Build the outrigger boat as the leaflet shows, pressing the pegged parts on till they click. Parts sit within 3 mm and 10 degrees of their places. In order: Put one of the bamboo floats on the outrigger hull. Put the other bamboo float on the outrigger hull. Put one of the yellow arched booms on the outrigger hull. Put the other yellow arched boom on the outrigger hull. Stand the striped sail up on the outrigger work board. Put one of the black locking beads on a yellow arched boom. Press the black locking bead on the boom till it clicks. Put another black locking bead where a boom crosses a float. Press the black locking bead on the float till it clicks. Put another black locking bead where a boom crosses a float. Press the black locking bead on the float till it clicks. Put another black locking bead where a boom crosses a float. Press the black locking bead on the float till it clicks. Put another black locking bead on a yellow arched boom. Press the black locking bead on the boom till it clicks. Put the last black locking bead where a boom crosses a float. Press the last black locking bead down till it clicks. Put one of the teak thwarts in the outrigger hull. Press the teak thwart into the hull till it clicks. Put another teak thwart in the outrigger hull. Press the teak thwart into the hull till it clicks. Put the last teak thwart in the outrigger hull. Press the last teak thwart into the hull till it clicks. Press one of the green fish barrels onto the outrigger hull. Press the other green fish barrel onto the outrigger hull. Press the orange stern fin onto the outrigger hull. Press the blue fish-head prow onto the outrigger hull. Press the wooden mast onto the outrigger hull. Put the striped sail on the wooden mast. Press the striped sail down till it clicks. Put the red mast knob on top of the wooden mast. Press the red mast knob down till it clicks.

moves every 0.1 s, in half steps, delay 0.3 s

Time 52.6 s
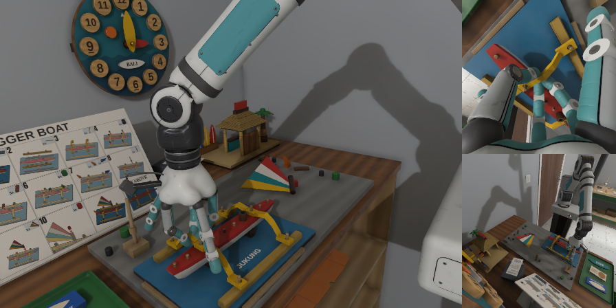C520 R476585374498600501567500574007t500488646i594470644m507509647r493509646l405469643e557460359

Rt500500499r499501500
Rt500497500i503499498m502503500r498503500l498500499
Rt500494500i509497494m504506500r496506500l492498495
Rt500494500i511496493r495506500l491497494
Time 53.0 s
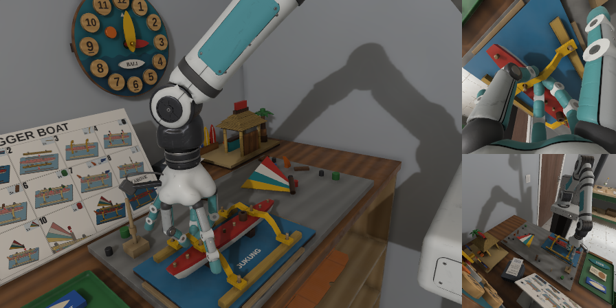C520 R476585374498600501567500574010t500486647i594470644m507510647r493510646l404469643e557460359

Rt500497500i511496492m502503500r497504501l488496491
Ri510497492
Rt500501500i508498494r500500501l495498496
Ri506498494l496499497
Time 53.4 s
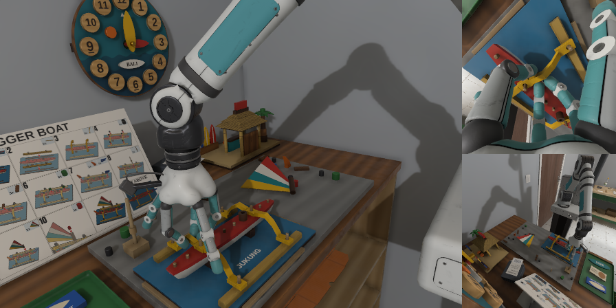C520 R476585374498600501567500574020t500481647i600467639m510515647r490514646l399467639e557460359

Rl496499497
Ri502499498l496499496
Ri502499498
R500494500r499501500
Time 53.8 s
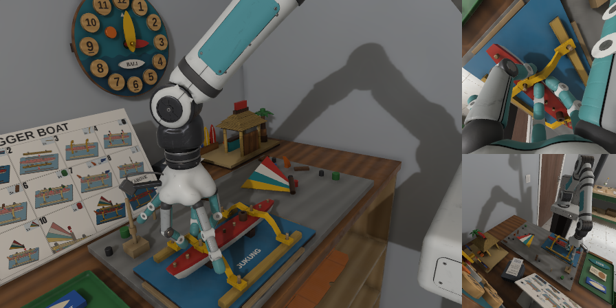C520 R476585374498600501567500574022t500481647i611464631m511516647r489515647l392465633e557460359

R501488502i503499497
R504474502
R508462504
R513462510i503499497r500499500
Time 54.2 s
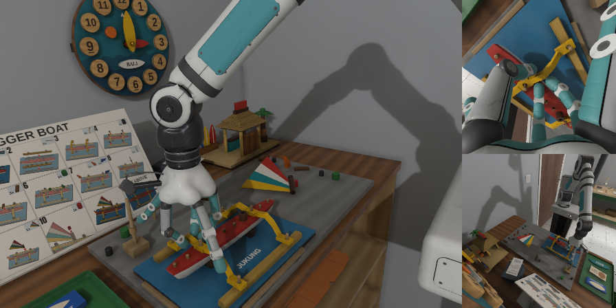C520 R476585374498600501567500574022t500481647i610464632m511516647r489515647l388464630e557460359

R516472518
R512484513
hold
hold
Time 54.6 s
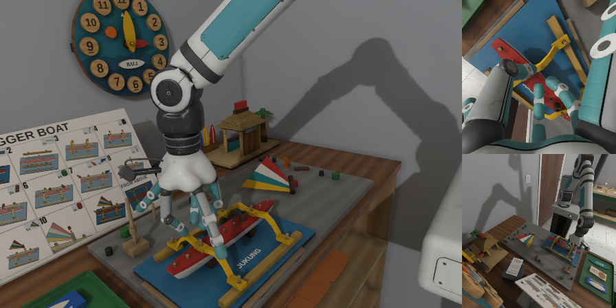C520 R477578375498600501567500574023t500481647i611464631m511516647r488516647l388464629e561457359

hold
Rt500499500r500501500
Rt500490503m506508503r494509503
Rt500467507m519527507r481527507
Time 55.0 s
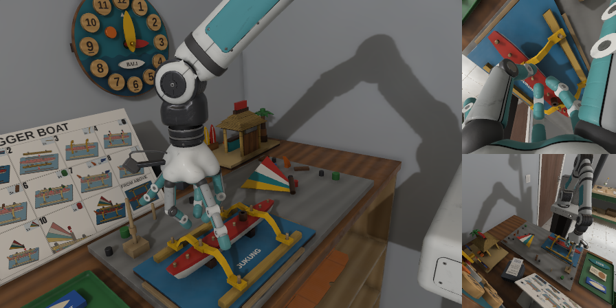C520 R478577377498600501567500574022t500481647i611464631m511516647r488515647l388464629e562456360

Rt500448505m533545504r467545504
Rt500440496m534547497r465548497
Rt500458493m526535493r475535493
hold
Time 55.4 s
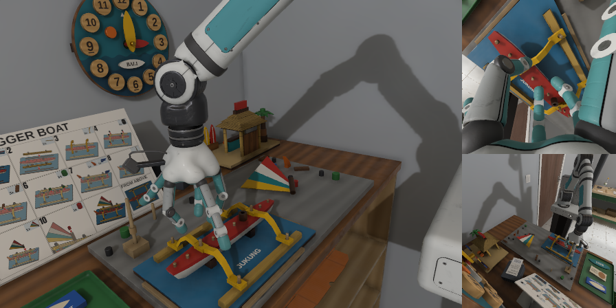C520 R478577377498600501567500574059t500461652i611464631m521530652r478530652l388464629e562456360

hold
Rt500498499
hold
R504496502t500506500m499499500r501499500
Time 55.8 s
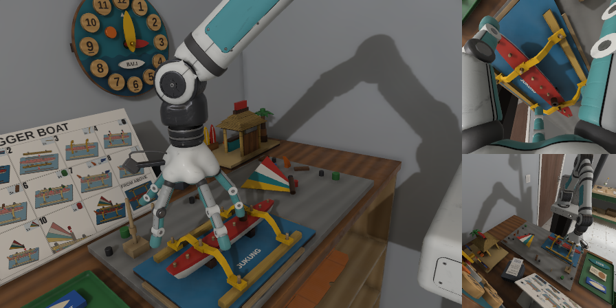C520 R478577377498600501567500574158t500410647i611464631m552571648r448571647l388464629e562456360

R512490513498502501500t500511500m497496500r503496500
R522484523500506503500t500513500m495493500r505493500
R535484536501510502500t500510500m494492500r506492500
R542486546501514502500t500507500m494492499r506492500
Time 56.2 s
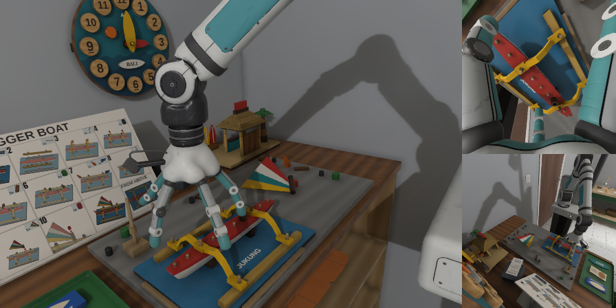C520 R479576377498600501567500574158t500413647i611464631m552572647r448572647l388464629e562456360

R547490555501518504500t500505500m494492499r506492500
R552492559501520504500t500504500m494492500r506491500
R554494562502520503500t500505500m494492500r506491500
R554496562504522505500t500506500m494491500r506491500
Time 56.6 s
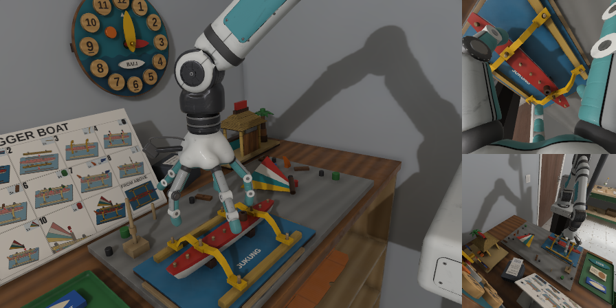C520 R486574386496600502573502568135t500426647i611464631m545562647r455562647l388464629e568453361

R554498562504524505500t500507500m494491500r506491500
R555498563504526505500t500507500i501500499m493491500r507491500
R555498563502526506500t500507500m493491500r507491500
R554498562502526506500t500507500m493491500r507491500
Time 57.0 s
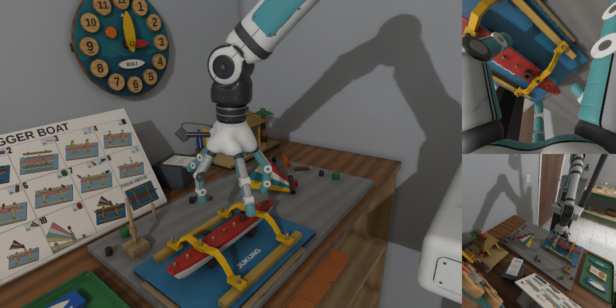C520 R497573399493600504583504555114t500432647i611464630m538552647r462551647l388464629e576450364

R554498562504528505500t500508500m493490500r507491500
R554498562504528505500t500508500m493490496r507490496
R554498562504526505500t500509500m493490492r507490492
R556500561504526505500t500510500m493491489r507491489
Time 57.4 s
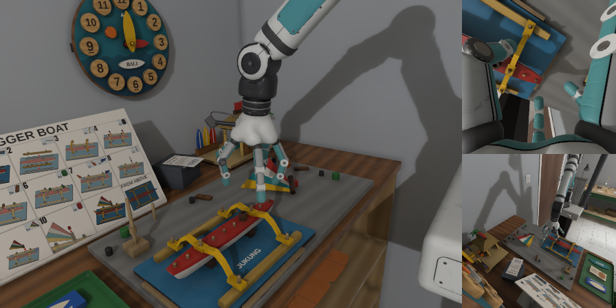C520 R509573413490599507593507537091t500441647i610464632m530541647r470541647l388464629e582448366

R554500562502526506500t500511497m494492489r506491489
R554502562501524504500t500511493m494492493r506492493
R554508562502524503500t500511490m494492497r506492497
R552516559504522505500t500511489m498497499r502498499
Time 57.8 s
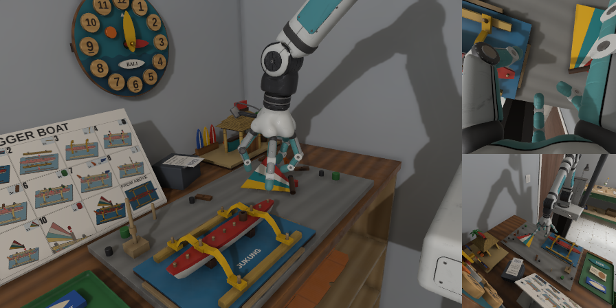C520 R520573427488599511598510517063t500452647i610464632m521529638r479529638l388464629e587447368

R547528552504520505500t500511492m498497499r502497499
R541536547502520503500t500510495m498498499r501498499
R533544537502516503500t500507499
R525546526502512503500t500496503m499498499r502498499
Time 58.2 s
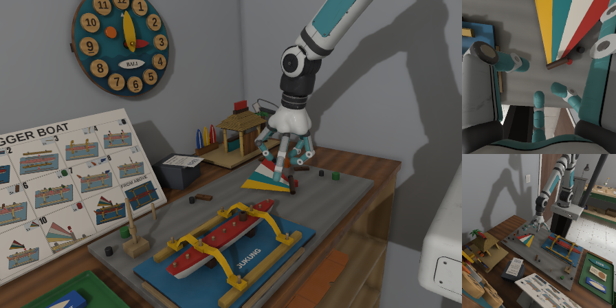C520 R531576440486598515599514500042t500467635i610464632m516522633r484522633l388464629e590447372

R515542514501510502500t500493501m500499500r501499500
R508534507t500498499
R503518500t500505498
Rt500501499m499499500r501499500
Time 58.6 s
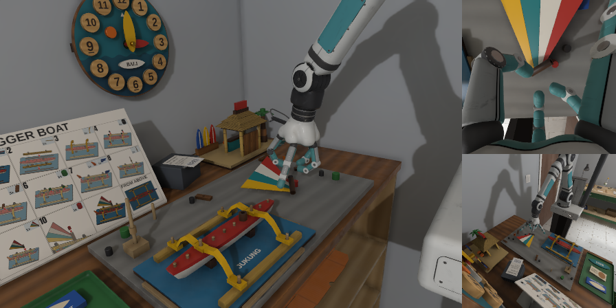C520 R537586448486598517598516489035t500472634i610464632m514520632r486520632l388464629e588450380

Rt500505497i500500499m497496498r503496498l504501503
R502498499500502500500t500503500i503499497m500500501r499500500l499500500
Rt500504499i502499498m499499499r501499499l499500500
Rt500506498i501500499m498497498r502497498l503501503
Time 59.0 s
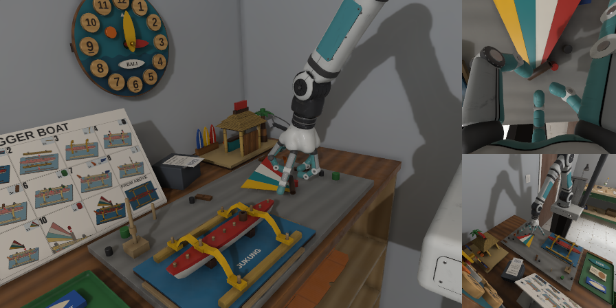C520 R538589448486597517598516488034t500472633i610464632m514519632r486519632l388464629e586452383

R503502500t500501501i504499496m501501501r499502501l500500499
R504514499
R503528498502500499500t500498502i504499496m502503502r498503502l496499496
R503538498
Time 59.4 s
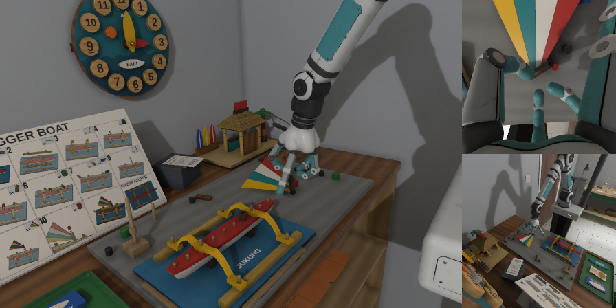C520 R538590448486597518598516487026t500478631i609465633m512517631r488517631l390465632e586452383

R502538499i504499496
R502534499i504498496
R502526499
R504514499
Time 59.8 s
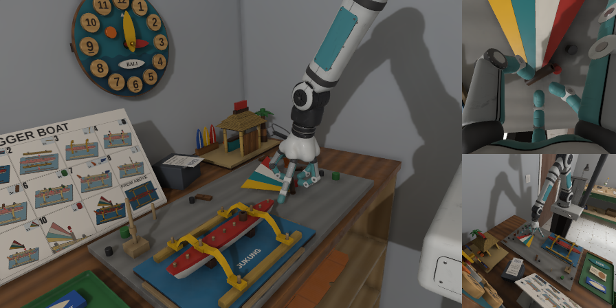C520 R538596448487597518598515487031t500476633i609465633m514519633r486519633l391465633e583454386

Rl498499498
Rl500499500
Rl499499499
Rt500501501m499498500r501498500l495498495
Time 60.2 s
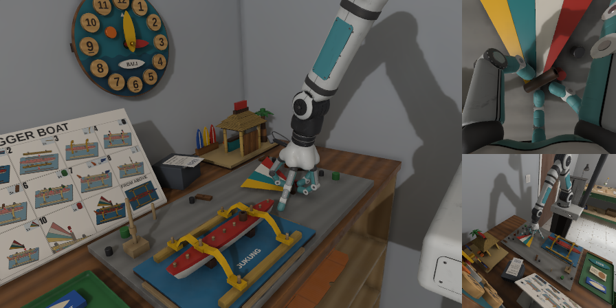C520 R538601448487597518598516487031t500476632i611464631m514519633r486519633l391465633e581456389

Rt500504501m497496500r503496500l496499496
Rm497496500r503496500
Rt500504501m497496500r503496500
Rt500504501i501500499m497496500r503496500
Rm497496500r503496500
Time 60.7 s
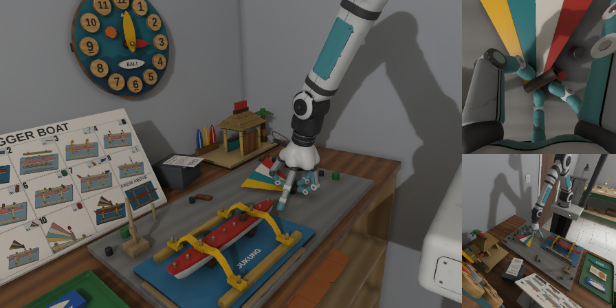C520 R538601448486597518598516487029t500477632i611464630m513518633r487518633l390464631e581456389

Rt500503501m497496500r500500499
Rt500504501m496495500
R502502499m500499499
Rt500503501
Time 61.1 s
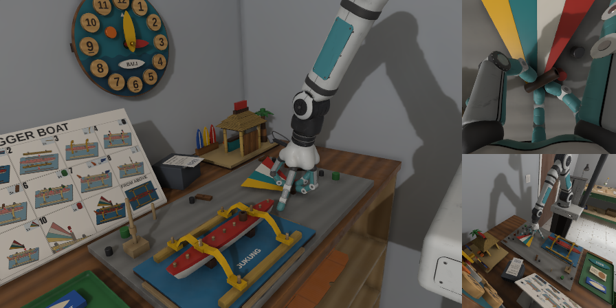C520 R538601448486597519598516487019t500482632i611464631m510513633r490514634l390464632e581456389

Rt500499500m498496497r501498499
Rt500500499i501500499m496493496r502496498l499499499
Rt500502498i497501502m495492495r503494497l503500502
Rt500504498i494502505l506502505
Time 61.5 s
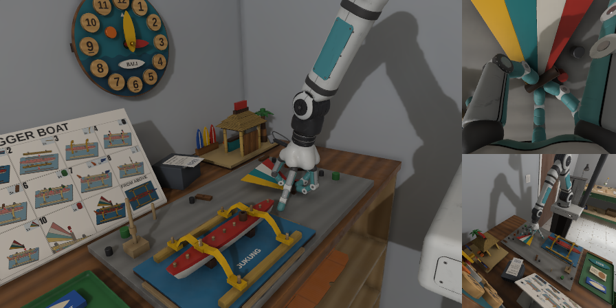C520 R538601448486597518598516487017t500486632i610464632m509513634r490516633l390465632e581456389

R502498499i494502505l507502506
R502490499i496501503
R503478500i498501502l506502505
R498462501498498501500l506502505
